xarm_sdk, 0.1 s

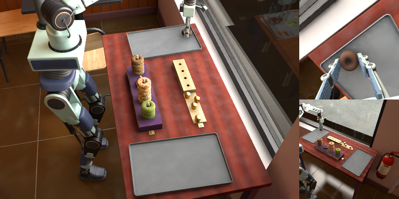R 631 312 27, -1 0 -100, -19 -98 0, 51. Base. Camera 383 -1104 1113, 1 64 -76, 100 -3 -1
arm.set_servo_cartesian([630.9, 312.2, 27.0, 179.8, 0.3, -11.2])
arm.set_gripper_position(313)
base.move(0.0, 0.0, 0.0)

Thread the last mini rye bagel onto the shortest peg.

arm.set_servo_cartesian([629.9, 310.2, 46.0, 179.8, 0.3, -11.2])
arm.set_gripper_position(308)
base.move(0.0, -0.2, 0.0)
